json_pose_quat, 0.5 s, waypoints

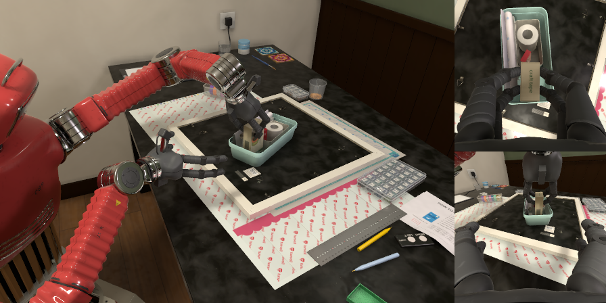R 526 261 132, 25 94 -23, 97 -26 0, 126, tips 19 -88 138, 18 88 138, -18 88 138, -18 -88 137. L 614 452 122, 17 48 -86, 94 -33 0, 24, tips 18 20 146, 18 -21 146, -18 -20 147, -18 20 146. Camera 892 -413 662, -32 76 -57, 92 39 1
{"right": {"position": [0.526, 0.261, 0.132], "rotation": [0.377, -0.623, -0.477, -0.492], "gripper": 0.126, "thumb": [0.019, -0.088, 0.138], "index": [0.018, 0.088, 0.138], "middle": [-0.018, 0.088, 0.138], "ring": [-0.018, -0.088, 0.137]}, "left": {"position": [0.614, 0.452, 0.122], "rotation": [0.153, -0.786, -0.557, -0.218], "gripper": 0.024, "thumb": [0.018, 0.020, 0.146], "index": [0.018, -0.021, 0.146], "middle": [-0.018, -0.020, 0.147], "ring": [-0.018, 0.020, 0.146]}}

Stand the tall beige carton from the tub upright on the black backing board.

{"left": {"position": [0.615, 0.452, 0.199], "gripper": 0.010, "thumb": [0.018, 0.009, 0.143], "index": [0.018, -0.005, 0.141], "middle": [-0.018, -0.004, 0.141], "ring": [-0.018, 0.004, 0.140]}}
